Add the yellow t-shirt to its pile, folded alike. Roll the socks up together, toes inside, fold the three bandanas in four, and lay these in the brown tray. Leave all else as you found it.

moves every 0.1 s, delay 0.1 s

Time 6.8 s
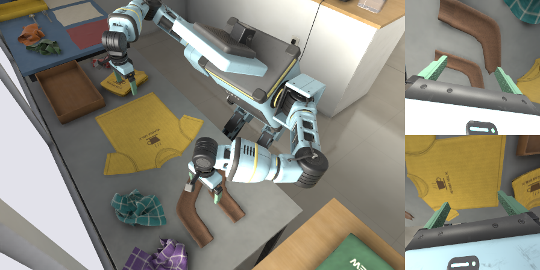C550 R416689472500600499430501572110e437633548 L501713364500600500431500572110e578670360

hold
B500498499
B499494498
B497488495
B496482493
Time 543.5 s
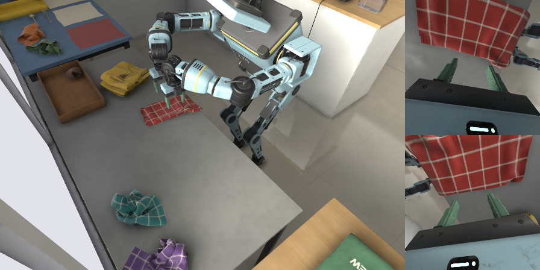C550 R448723510500600500415500447066e448674587 L466721483500600499585500552066e538679457

L499500499500500500500
R500500500500501500500 L500500499e501496499
hold
hold
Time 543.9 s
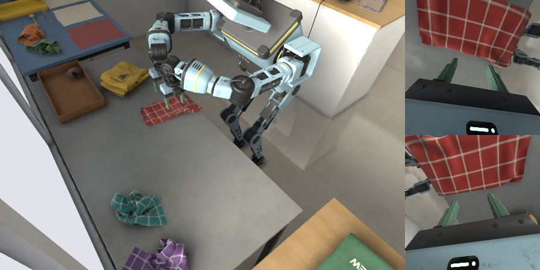C550 R448723510500600500415500448066e448674587 L465722483500600500585500552066e537678458

R500502499 L500502500
R500504499 L500504501
R501508500 L500508502
R502512500 L499512502
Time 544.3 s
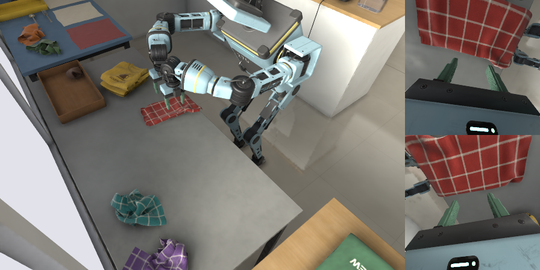C550 R448724510500600500415500448066e448674587 L465723483500600500585500552066e537679458

R502517499 L499517503
R502520499 L500519503
R502520499e500507499 L500520504
R502520499e500506500 L500520504
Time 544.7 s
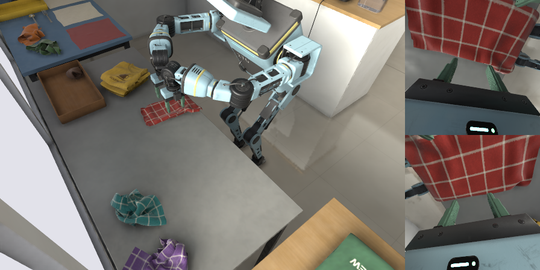C550 R449732510500600500415500448066e448678586 L465730484500600500585500552066e537682458

R502517499 L500517504
R502514499 L500514503
R501509499 L500509502
R501506500 L500506501
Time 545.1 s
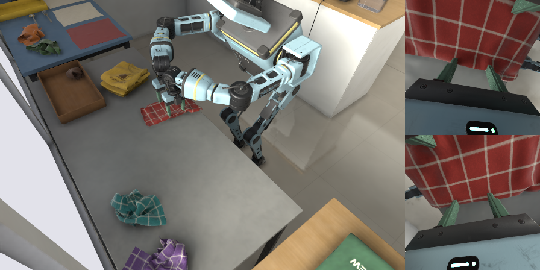C550 R450738509500600500415500448066e448680586 L465737486500600500585500552066e537686458

hold
R500501500
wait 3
R500501500 L500501500
R500502500 L500503500
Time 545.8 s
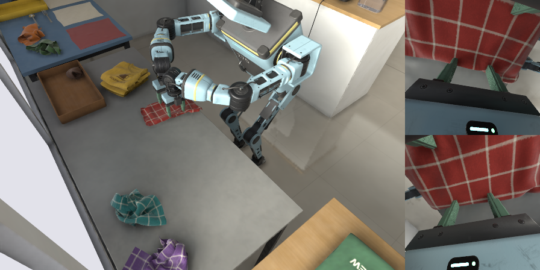C550 R450740509500600500415500448066e448681586 L465738486500600500585500552066e537687459

R500503500 L500504500
R500504500 L500504500
R500504500 L500503500
R500504500 L500503500
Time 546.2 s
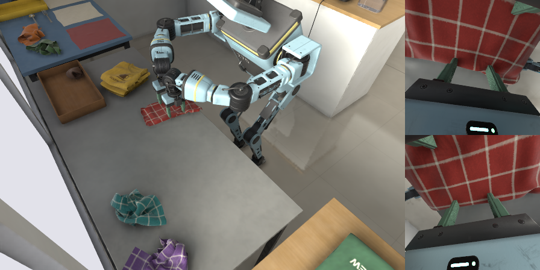C550 R450741509500600500415500448066e448682586 L465739486500600500585500552066e537688459

L500503500
hold
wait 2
R500502500
R500503500 L500503500
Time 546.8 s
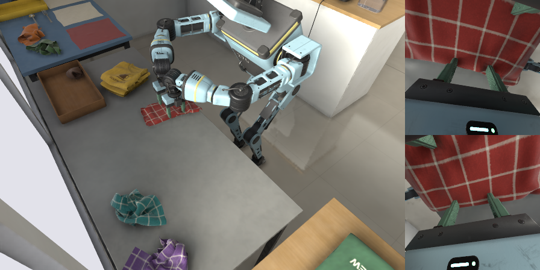C550 R450742509500600500414500448066e448683586 L465740486500600500585501552066e537688459

R500504500 L500504500
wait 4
R500504500500499500500
hold
hold
